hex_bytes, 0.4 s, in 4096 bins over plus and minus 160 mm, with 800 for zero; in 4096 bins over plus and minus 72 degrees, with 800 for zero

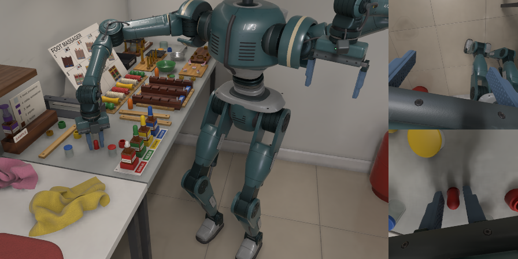R -359 737 1054, -1 100 0, 90 0 44, 30. L 357 380 811, 0 100 0, -82 0 57, 110. Base. Camera 753, 0 53 85, 100 -1 0

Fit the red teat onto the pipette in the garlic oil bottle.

8007FF804800800800DC4800800800800800800000800800800
